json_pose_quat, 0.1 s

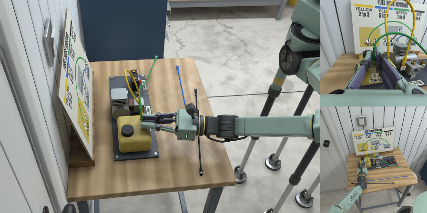R 794 -9 99, 89 -46 -1, -46 -89 3, 9. Base. Camera 1091 602 845, -34 -62 -70, -90 44 5
{"arm": {"position": [0.794, -0.009, 0.099], "rotation": [0.178, 0.691, -0.161, 0.682], "gripper": 0.009}, "base": [0.000, 0.000, 0.000]}

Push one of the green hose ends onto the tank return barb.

{"arm": {"position": [0.794, -0.008, 0.095], "rotation": [0.176, 0.698, -0.162, 0.675], "gripper": 0.023}}
